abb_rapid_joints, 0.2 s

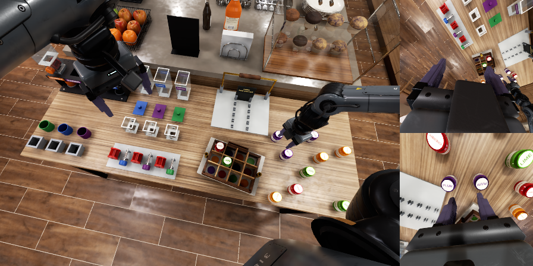R joints 63 100 -104 119 -51 -14 27, 216 -502 879, 0 0 -100, -97 24 0, 49. L joints 127 -6 -114 70 -78 44 163, 508 -50 1244, 0 0 -100, 0 -100 0, 94. Torso joints 734. Base. Camera 207 -36 1604, 32 -24 -91, -60 -80 0
T_ROB_R: MoveAbsJ [62.9,100.2,-104.3,119.2,-51.0,-14.5,26.9], vmax, fine, tool0;
T_ROB_R: g_MoveTo 48.9;
T_ROB_L: MoveAbsJ [127.3,-6.4,-113.9,69.6,-77.9,44.3,162.8], vmax, fine, tool0;
T_ROB_L: g_MoveTo 94.0;
Set_torso [734.0];
Set_base [0.0,0.0,0.0];

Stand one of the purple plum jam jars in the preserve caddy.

T_ROB_R: MoveAbsJ [65.6,104.1,-108.2,113.1,-48.7,-9.7,18.5], vmax, fine, tool0;
T_ROB_L: MoveAbsJ [127.2,-6.4,-113.9,69.7,-77.8,44.2,162.9], vmax, fine, tool0;
Set_torso [735.8];
